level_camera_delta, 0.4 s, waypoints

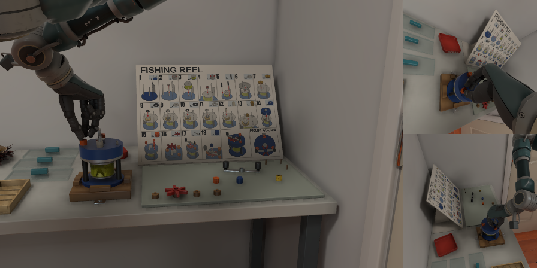R -262 217 830, 10 100 -1, 41 -3 91, 6, tips 13 36 125, 21 57 126, 4 57 126, -10 40 67, -21 39 60. Base. Camera 361, 0 26 97, 100 -1 0

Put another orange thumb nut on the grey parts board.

R502499499501506504511t501495500i502506500m502506500r500500500l500500500 B500500500
